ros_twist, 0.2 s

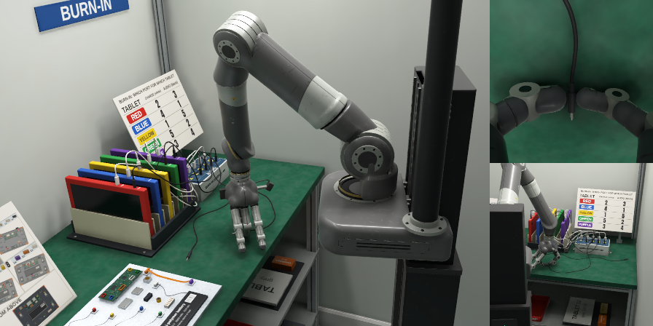R 413 -184 7, 0 5 -100, -40 91 5, 9, tips 0 -17 157, 30 124 157, 0 15 160, -30 124 158. Base. Camera 108 1139 854, 19 -89 -41, -98 -18 -6

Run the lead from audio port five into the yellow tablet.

twist: {linear: {x: 0.001, y: 0.001, z: -0.011}, angular: {x: 0.00, y: 0.00, z: 0.00}}
gripper: {position: 0.009}
thumb: {thumb_x: 0.000, thumb_y: 0.000, thumb_z: 0.000}
index: {index_x: 0.000, index_y: 0.000, index_z: 0.000}
middle: {middle_x: 0.000, middle_y: 0.000, middle_z: 0.000}
ring: {ring_x: 0.000, ring_y: 0.000, ring_z: 0.000}
cmd_vel: {linear: {x: 0.000, y: 0.000}, angular: {z: 0.00}}
